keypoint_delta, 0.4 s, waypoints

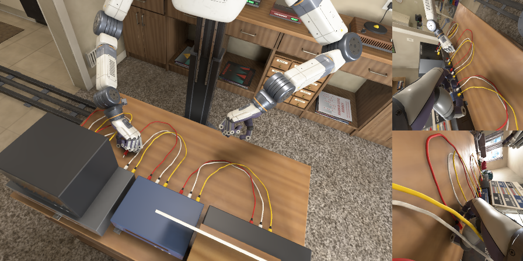R -192 772 465, -16 83 -53, 96 0 -29, 9, tips 18 30 106, 18 64 108, 7 44 74, -10 40 66, -22 39 59. L 197 609 440, -2 84 -54, 98 -10 -19, 18, tips 16 -24 107, 17 -70 108, 6 -44 75, -10 -40 66, -22 -39 59. Camera 1572, 8 79 61, 99 -10 0

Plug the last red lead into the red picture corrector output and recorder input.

R500500502506500499494500503t500505500i501495500m500500500r500500500l500500500 L500500500496500501504499499t500500500i500500500m500500499r500500500l500500500
